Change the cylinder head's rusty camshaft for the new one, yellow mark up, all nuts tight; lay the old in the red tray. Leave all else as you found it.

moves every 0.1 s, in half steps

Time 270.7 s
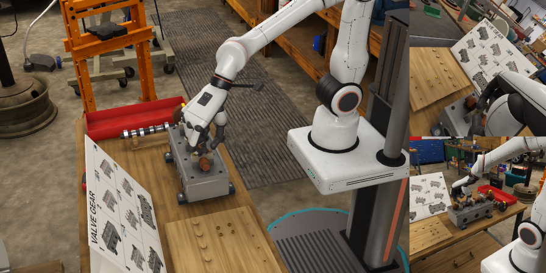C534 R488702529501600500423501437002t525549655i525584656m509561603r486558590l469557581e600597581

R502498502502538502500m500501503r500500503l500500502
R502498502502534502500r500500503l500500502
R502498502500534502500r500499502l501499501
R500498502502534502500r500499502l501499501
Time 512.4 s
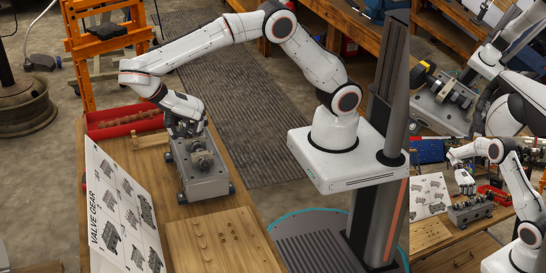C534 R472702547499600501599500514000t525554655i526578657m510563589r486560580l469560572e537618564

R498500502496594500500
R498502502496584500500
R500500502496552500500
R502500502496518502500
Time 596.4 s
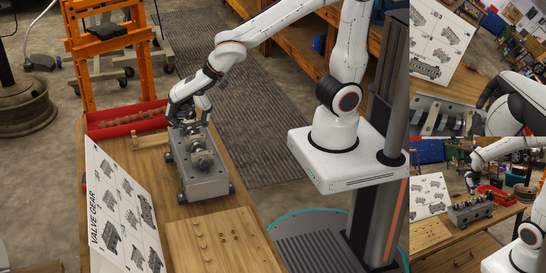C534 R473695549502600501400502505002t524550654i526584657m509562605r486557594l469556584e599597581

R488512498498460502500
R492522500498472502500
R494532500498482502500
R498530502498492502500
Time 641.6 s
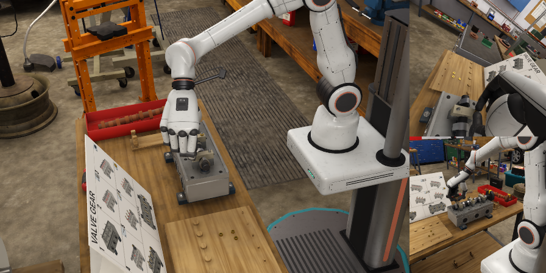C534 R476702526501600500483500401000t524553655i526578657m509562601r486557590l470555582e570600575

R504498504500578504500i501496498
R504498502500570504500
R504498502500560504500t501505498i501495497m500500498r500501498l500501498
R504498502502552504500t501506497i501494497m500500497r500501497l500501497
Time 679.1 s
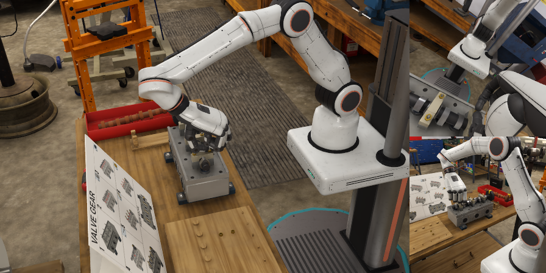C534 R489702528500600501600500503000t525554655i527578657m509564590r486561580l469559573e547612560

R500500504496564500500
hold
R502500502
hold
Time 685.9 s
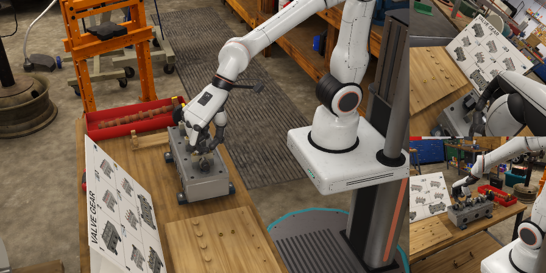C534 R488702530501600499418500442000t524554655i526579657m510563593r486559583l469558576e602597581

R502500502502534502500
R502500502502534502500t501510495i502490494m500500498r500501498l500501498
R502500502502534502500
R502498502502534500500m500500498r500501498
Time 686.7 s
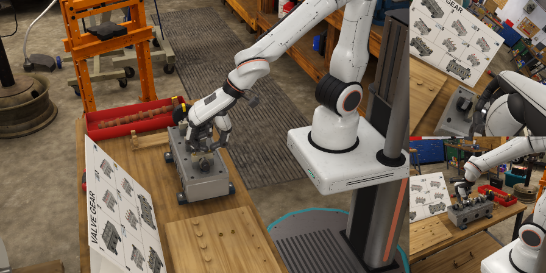C534 R488702530501600499400501495000t524554655i526579657m510564590r486560580l469559573e603598585

R502498500502554502500
R504498500502564500500
R504500500500576500500
R506500498500584500500
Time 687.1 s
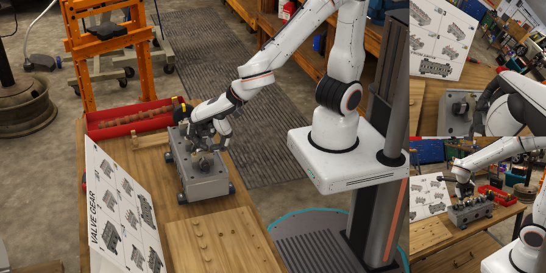C534 R489702530499600499409500542000t524554655i526578657m510564590r486560580l469559573e595597581

R506500498502590498500
R504502496502596496500
R504502496500600496500
R502502496500604496500
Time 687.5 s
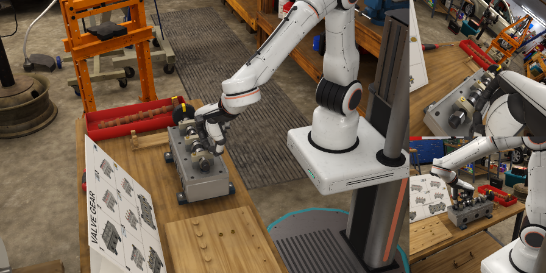C534 R489702530499600499461500592000t524554655i526579657m510564590r486560580l469559573e579599566

R502502496500604496500
R500502496500606498500
R500502496498606498500
R500500498498606496500
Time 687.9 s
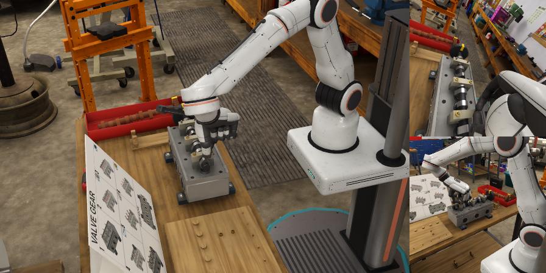C534 R489702529498600500539500592000t524554655i526579657m510564590r486560580l469559573e561606555

R498500498498608496500
R498500498496606498500
R498500500496608500500
R498500500496606500500
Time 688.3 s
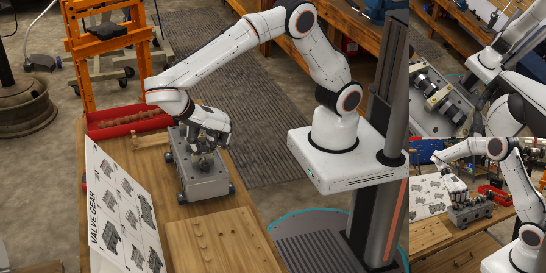C534 R489702528499600501594500534000t524554655i526579657m510564590r486560580l469559573e549612556

R498502502496602500500
R498500502494586500500
R500500504494548500500
hold
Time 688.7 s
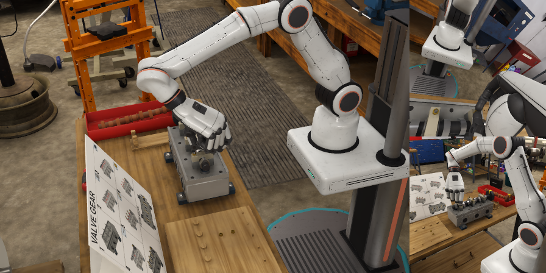C534 R488702528501600501597500475000t524554654i526579657m510564590r486560580l469559573e548611563

hold
R502498502500500500500
hold
hold
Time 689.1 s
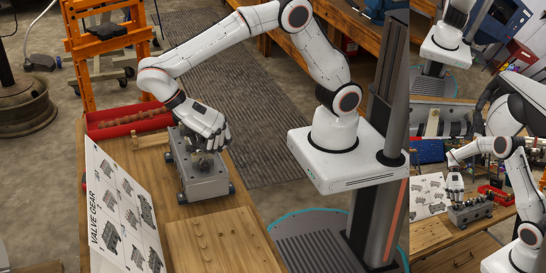C534 R488702528501600502597500474000t524554655i526579657m510564590r486560580l469559573e548611563

hold
R502498502496498500500i502490495r499501499l500500499
R502500502494490500500t501505498i501495498r500500499
R502500502496476502500t500499500i500501500r500499500l500500501
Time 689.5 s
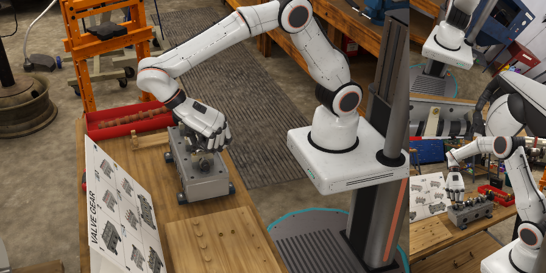C534 R488702528500600500598500480000t524554655i526578657m510564590r486561580l468559572e548611563

R504500502498446502500r500500501l500500501
R504498502498416500500t500498500i500502500
R504498500500400498500t500497500i499503500
R504498500502394500500t500497500i499504500m500500502r500499501l501499501
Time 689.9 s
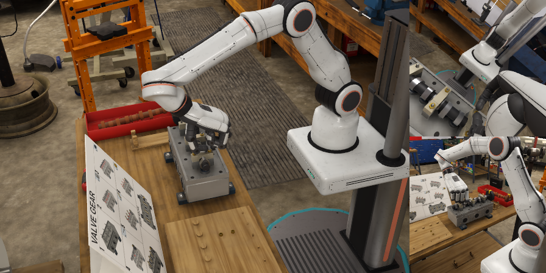C534 R489702528500600499591501542000t524551655i526581657m510564590r486561581l468559573e549612557

R504500500502396500500m500499508r500499502l502497504
R504498502502396500500m499497510r500496506l501499503
R504500502502396500500m499498510r500498509l501498507
R504498502502396500500m500498506
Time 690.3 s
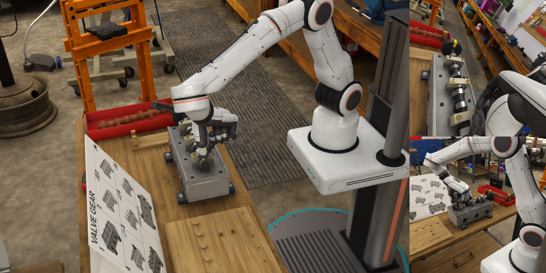C534 R489702528500600499534501594001t524550655i525584657m509561600r486557588l469557579e560607555

R504498504502394500500m500500503r500500506l500500504
R504498504502394500500m500501503l500500502
R504498504500398502500r500500503l500500502
R502498504500398502500m500501503
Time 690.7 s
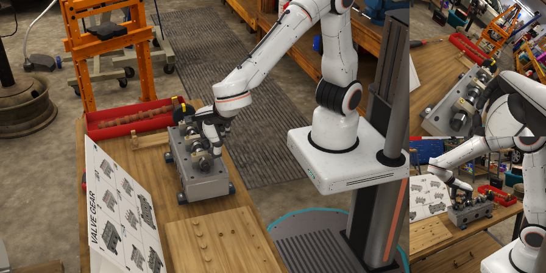C534 R489702529501600500457501590001t524550655i525584657m509561604r486557593l469556583e576600564

R502496504500402502500l501500502
R500496504498408500500
R498496504498412500500l501499501
R498496504498414502500
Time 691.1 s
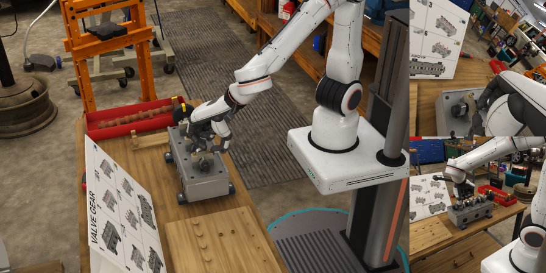C534 R489702530501600501409501542001t524550655i525584657m509561605r486557594l470556584e592597578

R498496504496424502500
R500496502496434502500
R500498502496442502500
R500498502496450502500
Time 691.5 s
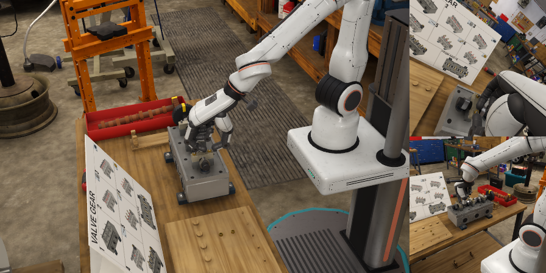C534 R488702530501600501400501493001t524550655i525584657m509561605r486557594l470555584e602597584

R498496502496456502500
R498498502498462502500
R498498500498466502500
R498498500496468500500
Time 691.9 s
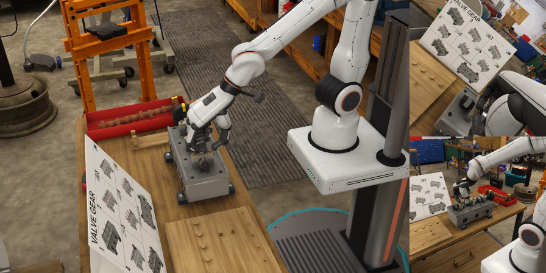C534 R488702530500600501406500465001t524550655i525584657m509561605r486557594l470555584e604598584

R498498500496466500500
R498496500498466500500
R498496500498466500500
R498498500498464500500
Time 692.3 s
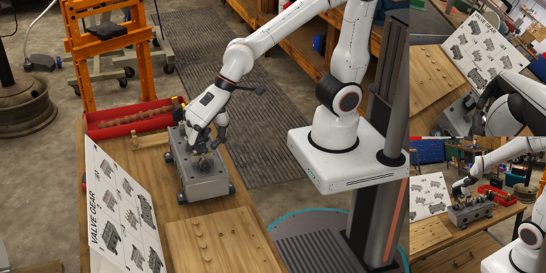C534 R488702529500600501417500444001t524550655i525584657m509561605r486557594l470555584e603597582

R498498500498460500500
R498498500496456498500
R498498500496450498500
R496498500498446500500
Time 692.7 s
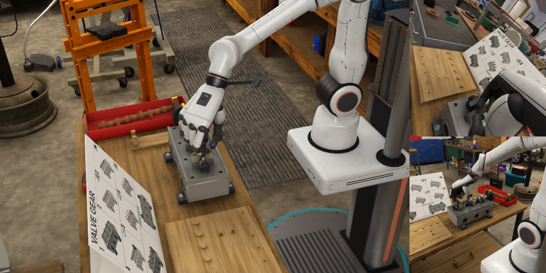C534 R488702529499600500445500417001t524550655i525584657m509561605r486557594l470555584e596597579

R498498500498438500500
R498500500498428498500
R498500500498420496500
R498500498498412496500
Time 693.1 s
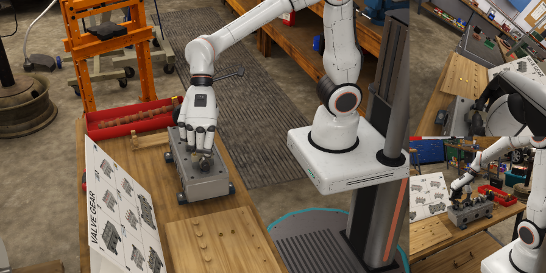C534 R488702529499600500498500400001t524550655i525584657m509561605r486557594l470555584e580598577

R500502498500404496500
R500502498500400496500
R500502498500424496500
R500500498500468496500
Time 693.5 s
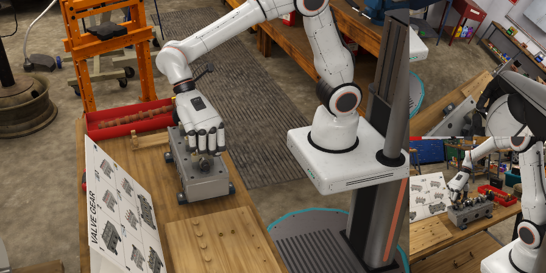C534 R488702528499600499556500417001t524550655i525584657m509561605r486557594l470555584e561603573

R502498500500494496500
hold
Ri500499500
R500500500500502500500t501505500i501495500
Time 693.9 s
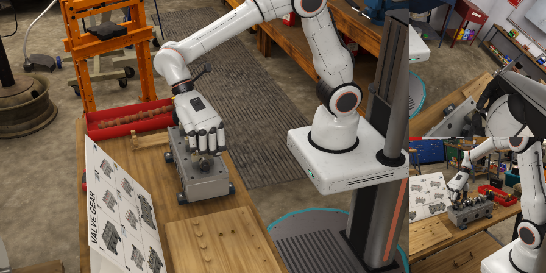C534 R488702528500600499557500418001t524550655i525584657m509561605r486557594l470555584e560604572

R500498500500504500500
R502498502500510500500i500494500
R502498502500516500500t500499500i501495500
R502498502500526500500t500501499i500498499
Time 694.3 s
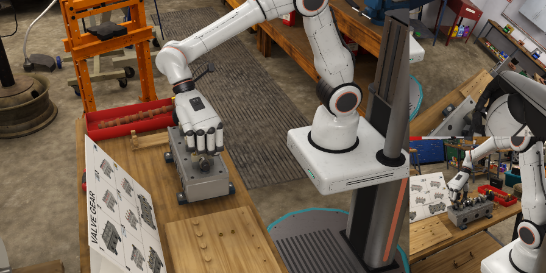C534 R488702528500600500549500413000t525553655i526578658m509561605r486557594l470555584e561603573

R500500502500538500500t500503498i501497497m500501498r500500497l500501498
R502498506500560502500t500505498i500496497m500500496r500500496l500501497
R502498506500582502500m500500496r500500496l500501497
R502498506498592502500m500500496r500501497l501500497
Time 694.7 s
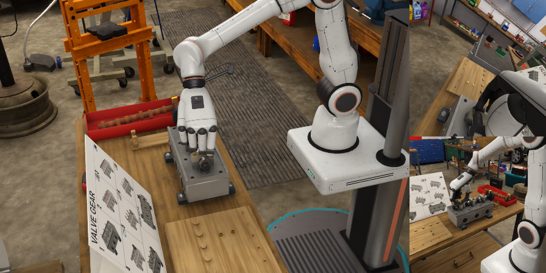C534 R487702529502600500500500400000t524554654i526579657m509562601r486557590l470556581e572599576

R502498504498590504500i501495498m500500496r500501497
R502498504500584504500t501505498i501494498r500501497l500501497
R502498504500572504500t501506498i501494497m500500497r499501497
R504498502500564504500i501493497m500501497r499501497l500501498
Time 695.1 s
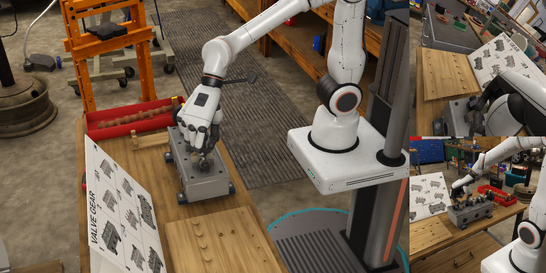C534 R487702529502600499443500418000t524554655i526578657m509562597r486558586l469557578e591597578

R504498502502554504500t501507497m500501497r500501497l501500498
R504498502502546504500
R502500502500542502500t502508496i502492495m500500497r500501497l500501498
R502500502500538502500
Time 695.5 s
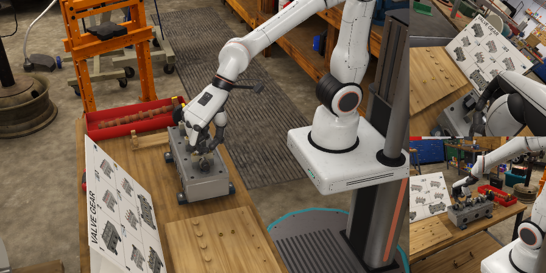C534 R488702530501600499418500443000t524554655i526578657m510563594r486559583l469558576e601597581

R504500502502536502500t502509496i502491495m500500497r499501497l500501498
R504500500502534502500
R502500500502532502500t502510495i502489494m500501498r500501498l501501498
R502498500502532500500
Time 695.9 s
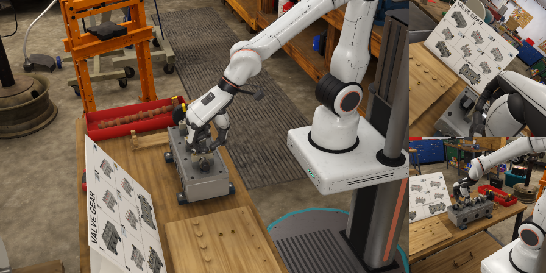C534 R488702530500600499406500466000t524554655i527578657m510563591r486560581l469559574e604598583

R502498500500534500500
R502498500500536500500m500500498r500501498l500500499
R502498500502538500500
R502498500502544500500
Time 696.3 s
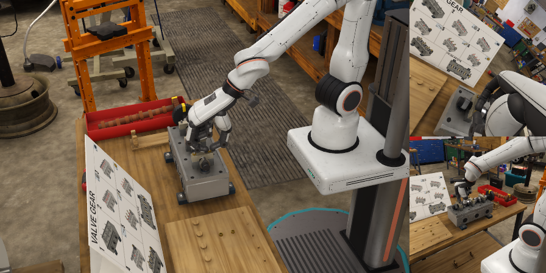C534 R488702530501600499400501494000t525554655i527578657m510564589r486561579l469559572e603598584

R502498500502552502500
R504498500502560502500
R504500498502572500500
R504500498502582498500
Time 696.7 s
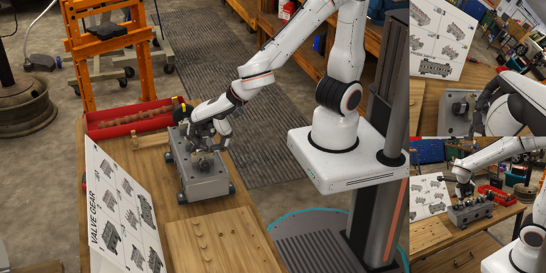C534 R489702530500600498409500542000t525554655i527578657m510564589r486561579l469559572e597597582

R504500496502588498500
R504502496502592498500
R504502496502596498500
R502502494502602498500
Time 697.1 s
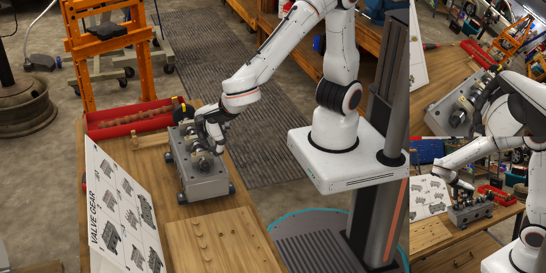C534 R489702530499600499460501592000t525554655i527578657m510564589r486561579l469559572e581598568

R502502494502606498500
R500500496500606496500
R498500496500606496500
R498500496500606498500
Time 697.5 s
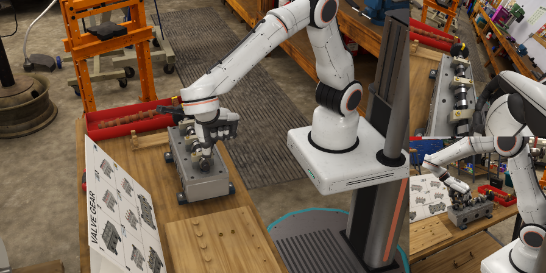C534 R490702529499600500539500592000t525554655i527578657m510564589r486561579l469559572e563605555

R498500498500608498500
R498500498498608498500
R496500500498608500500
R496500500498606500500
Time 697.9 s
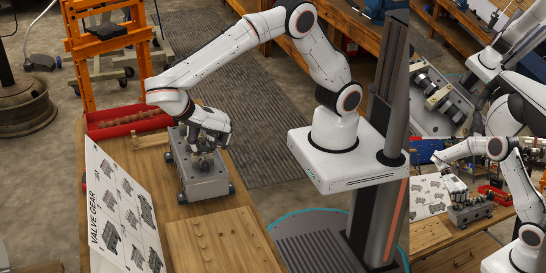C534 R489702528499600501594500534000t525554655i527578657m510564589r486561579l469559572e549612555

R496500502496604500500
R498500504496600500500
R498500504496568500500i501490495
R500500504496526500500
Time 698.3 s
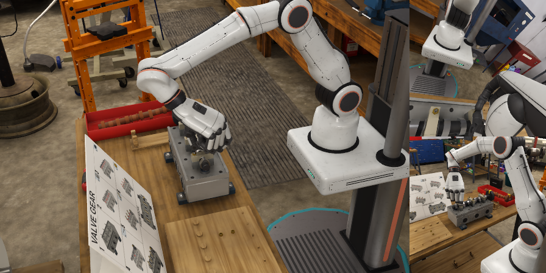C534 R488702528501600501597500475000t524554655i527578657m510564589r486561579l469559572e548611563

hold
hold
R502500502498490500500t501507497i501494497
R502500502500476500500t500501500i500499500
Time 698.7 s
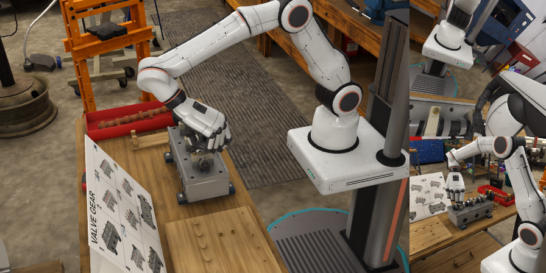C534 R488702528500600500598499480000t524554655i526578657m510564589r486561579l469559572e548611563

R502498502500446500500t500499500i500501500
R504498502500416500500t500498500i500502500
R504498500500400500500t500497500i500503500
R504498500502398500500t500496500i500503500
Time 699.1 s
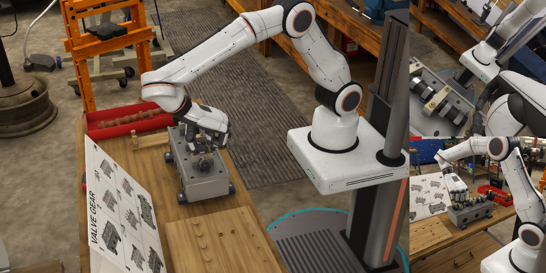C534 R489702528500600498591501542000t524552655i526581657m510564589r486561579l469559572e549612557

R504498502502396500500i499504500m500499503r500499502l500499502
R504498504504396500500m500499508r500498506l501498505
R504498504504394502500m499499508r500498505l502496506
R504498502502394502500m499500509r500498509l501498507
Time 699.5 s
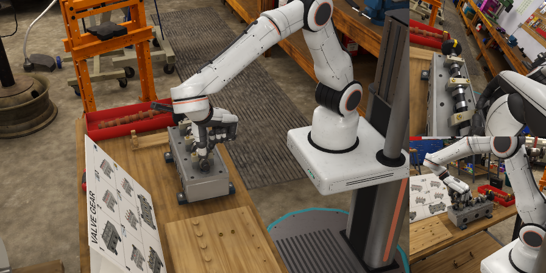C534 R489702528500600499534501594002t524549655i525584657m509562596r486559585l470556578e559607555

R504498504502396500500i500499499m500500504r500500506
R504496504502394502500m500500503r499500505l500500504
R502496504500396502500m500500503r500500503
R502496504500400502500l500500503
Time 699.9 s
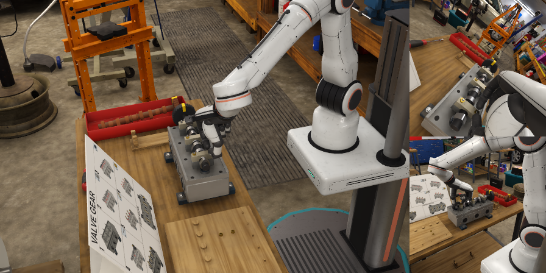C534 R489703529501600500457501590002t524549655i525584657m509562601r486558591l469556582e576600564

R500496506500404502500m500500503r500499502l501500502
R500494506500406502500m500500503r500499502
R498494504498410502500m500500503
R498496502498416502500
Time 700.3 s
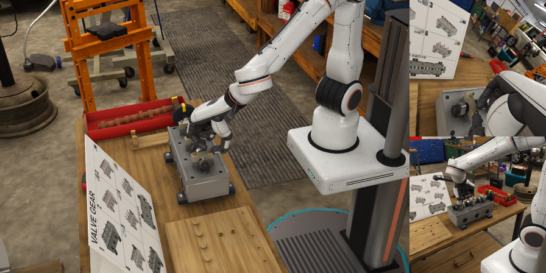C534 R489702530502600501409501542002t524549655i525584657m509561604r486557593l470556584e592597578

R498496504498424502500
R498496504496432502500
R498496502496442502500
R498496502496450502500
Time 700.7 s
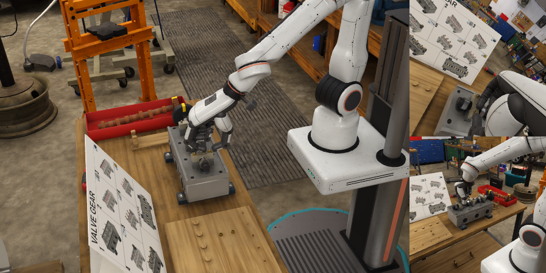C534 R488702530501600501400501494002t524549655i525584657m509561605r486557593l470556584e602597584

R498496502498456502500
R500498502498460502500
R500498500498464502500
R498498500498468502500
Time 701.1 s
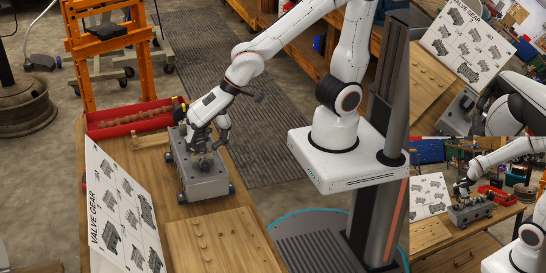C534 R488702530500600501406501465002t524549655i525584656m509561605r486557593l470556584e604598584

R498498500498468500500
R498498500498466500500
R498498500498466500500
R500498502498464500500
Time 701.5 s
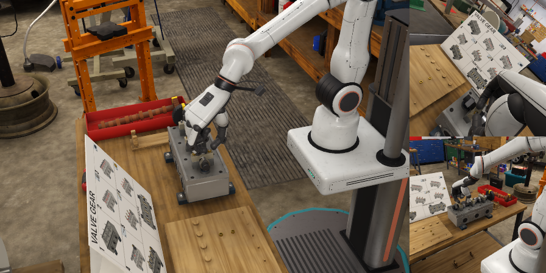C534 R488702529500600501419500442002t524549655i525584656m509561605r486557593l470556584e602597582

R500498500498460498500
R498498500498456498500
R498500500496450500500
R498498500496444500500
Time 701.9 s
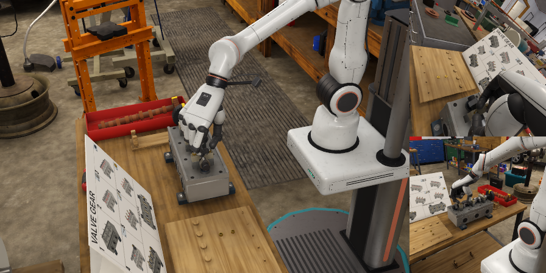C534 R487702529499600500444499417002t524549655i525584656m509561605r486557593l470556584e596597579

R500498500498434498500
R500500500500424498500
R498502498500416498500
R500502498500410496500
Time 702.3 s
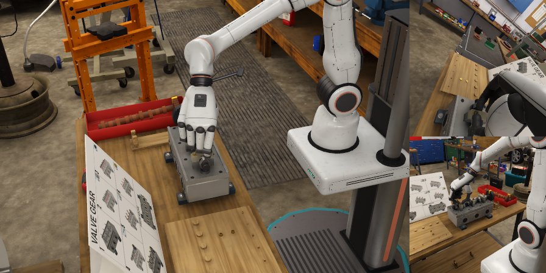C534 R487702529498600500500500400002t524549655i525584656m509562605r486557593l470556584e580598577

R502502498500402496500
R502502498500402496500
R500502498500430494500
R500500500502470494500
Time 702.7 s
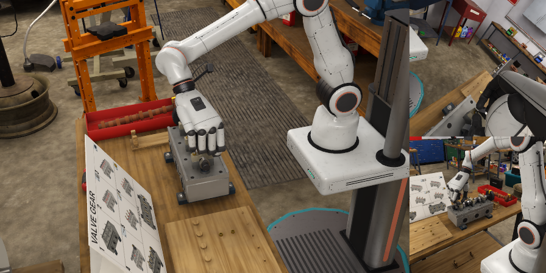C534 R487702528499600499556500417002t524549655i525584656m509562605r486557593l470556584e561603573

hold
hold
R502500502500504498500t500501500i500499500
R502500502500506500500t500505500i500495500
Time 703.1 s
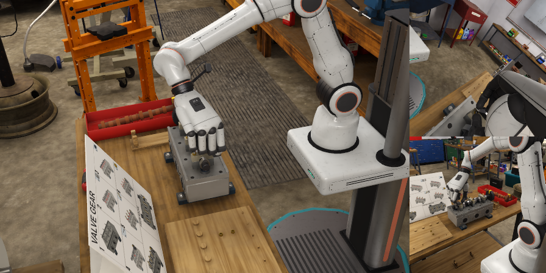C534 R487702528500600500556500417001t524550655i525584657m509562605r486557593l470556584e559604572

R502498502500512500500
R502498502500520500500t500505500i500495500
R500498502500532500500t500504500i500495500
R500498502500544500500t500499500i500499500
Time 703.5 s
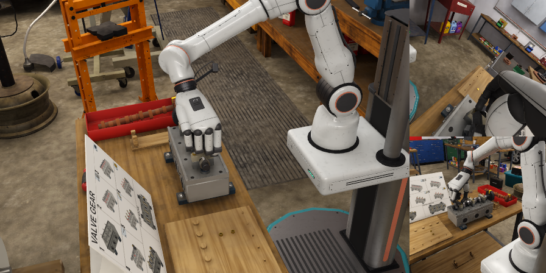C534 R487702528501600500538500408000t524554655i526579657m509561605r486557593l470556584e563602573

R502498504500562502500t501502498i501497498m500500499r500500499l500500499
R502500504500578502500m500500497r500501497l500500498
R502498506498584504500t501505498i501495498m500500496l500500497
R502498504498584504500r500501497
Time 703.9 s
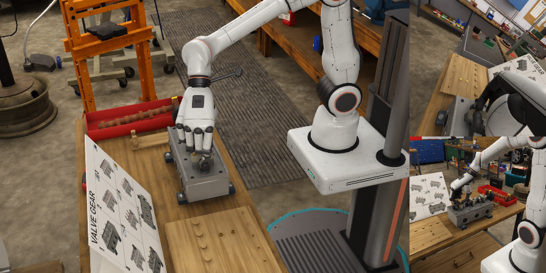C534 R487702529502600500481500402000t524554654i526579657m509562602r486558591l470556582e578598577

R504498504500576504500m500500497r500500497l500501498
R504498502500568504500t501506497i501494497l500501498
R504498502500562504500t501507497m500500497r500500498
R504498502500552504500
